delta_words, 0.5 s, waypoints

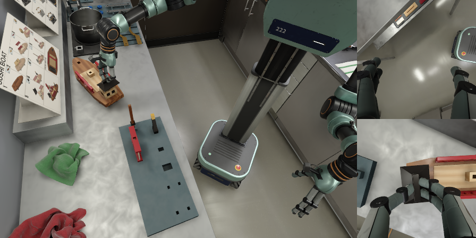R -278 754 719, -18 97 -17, -69 1 72, 7, tips 0 -12 145, 12 12 147, -12 12 146. L 463 715 202, -30 94 -13, 34 23 91, 126, tips 0 75 145, 12 -74 147, -12 -74 147. Base. Camera 926, 6 83 56, 100 -8 0

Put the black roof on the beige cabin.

R left 13 down 4 away 7 tipaway 0 close 7t500527485i500476488m500478489 L right 1 B500500500
